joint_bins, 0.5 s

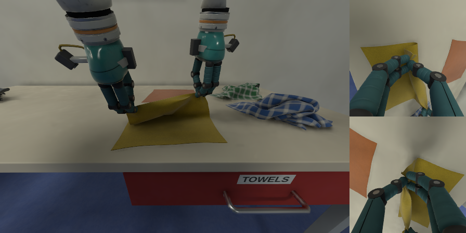R joints 120 53 -95 103 -93 69 55, 538 -77 890, 25 2 -97, -89 -40 -24, 0, tips 0 -8 146, 12 5 147, -12 4 146. L joints 105 60 -83 130 -118 82 97, 465 113 871, 42 1 -91, 91 0 42, 0, tips 0 7 146, 12 -4 148, -12 -2 147. Torso joints 413. Base. Head 0 26. Camera 192 0 974, 90 0 -44, 0 -100 0

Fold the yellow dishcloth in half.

122 143 120 192 61 131 247 0 128 128 128 128 128 128 128 128 128 124 127 128 136 118 132 144 0 128 128 128 128 128 128 128 128 128 128 128 128 128 128 128
